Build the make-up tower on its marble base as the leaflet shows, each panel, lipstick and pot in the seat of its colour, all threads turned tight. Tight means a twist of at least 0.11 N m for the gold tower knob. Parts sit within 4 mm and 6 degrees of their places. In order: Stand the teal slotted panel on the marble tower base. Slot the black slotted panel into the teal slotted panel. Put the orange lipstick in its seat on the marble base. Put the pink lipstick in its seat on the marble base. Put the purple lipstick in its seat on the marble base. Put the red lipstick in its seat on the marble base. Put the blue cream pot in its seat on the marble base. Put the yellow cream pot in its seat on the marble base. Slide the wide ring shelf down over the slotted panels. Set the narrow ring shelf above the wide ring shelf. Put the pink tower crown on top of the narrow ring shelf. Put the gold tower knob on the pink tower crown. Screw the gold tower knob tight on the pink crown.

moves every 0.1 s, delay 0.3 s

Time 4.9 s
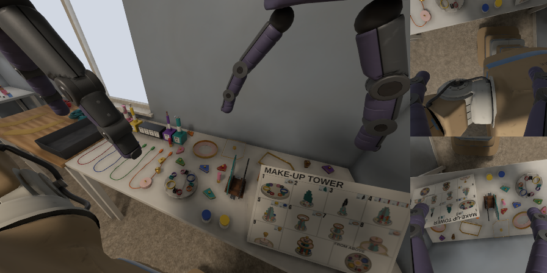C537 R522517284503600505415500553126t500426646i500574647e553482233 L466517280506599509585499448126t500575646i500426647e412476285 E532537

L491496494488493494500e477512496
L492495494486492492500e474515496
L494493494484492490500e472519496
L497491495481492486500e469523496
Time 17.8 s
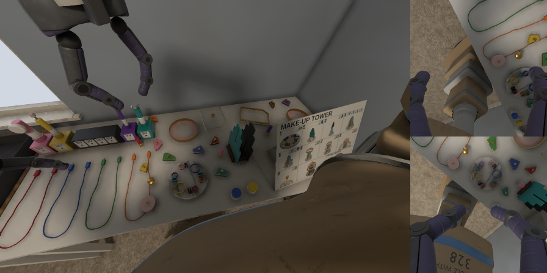C552 R468534300502600502569497572032t500475646i500524646e530468274 L414569265500600500520500598126t500575646i500426647e387486219 E471552

R524519527501546501500e507512539
R524519526501546501500
R525520524501545501500
R526520521501545500500
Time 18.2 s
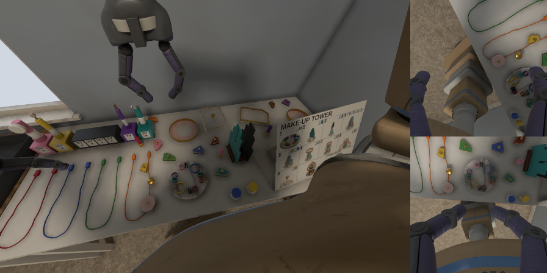C552 R476542312501600502599499516032t500475646i500524646e534470288 L414569265500600500520500598126t500575646i500426647e387486219 E471552

R527521518500545500500
R528521516500546501500
R530522513501545501500e525512523
R532523510501546501500e526512520
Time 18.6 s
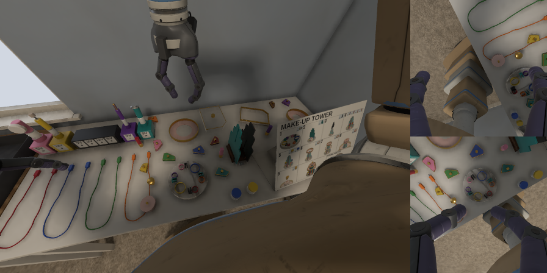C552 R486550323501600502588500452032t500475646i500524646e540475302 L414569265500600500520500598126t500575646i500426647e387486218 E471552

R532523507500546501500e527514520
R532522506500545501500
R533523507500546500500
R533523507500546500500
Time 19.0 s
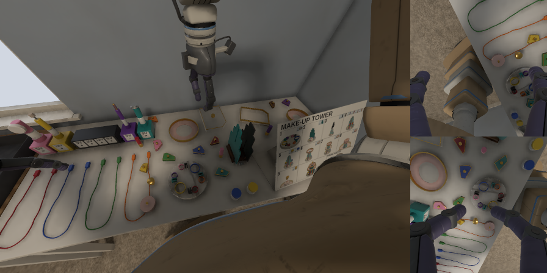C552 R498560329501600502539501408032t500475646i500524646e552480313 L414569265500600500520500598126t500575646i500426647e387486218 E471552

R533524506500546500500
R533524506500545500500
R532523506500546501500e526518508
R531523506500545501500e526517505
